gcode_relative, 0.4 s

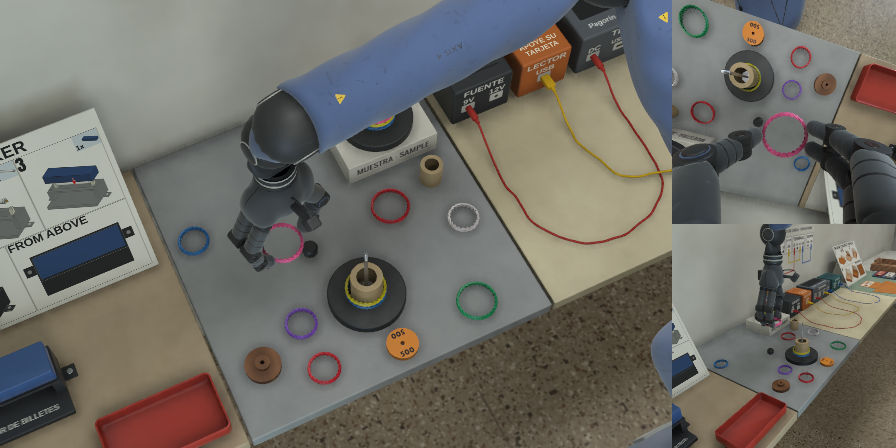R 714 138 196, 1 2 -100, 0 100 2, 56, tips 0 -40 176, 15 39 178, -15 39 178. Base. Camera 46 493 1584, 40 -27 -88, -61 -79 -3

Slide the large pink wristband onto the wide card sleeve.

G91 G1 X-59.5 Y-65.7 Z2.3 A0.0 B0.0 C0.0 S41.4
